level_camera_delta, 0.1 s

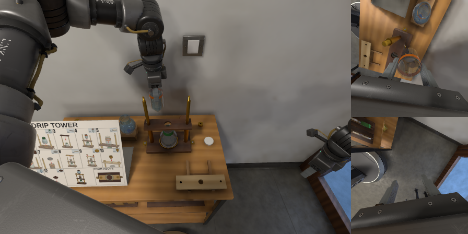R 517 623 270, 0 100 0, 81 0 59, 62. L -80 456 517, -1 100 0, -15 0 99, 56. Base. Head 21 49. Camera 745, 0 76 65, 100 0 0

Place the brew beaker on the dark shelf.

R499499500 L534505460500510500490 B500500500
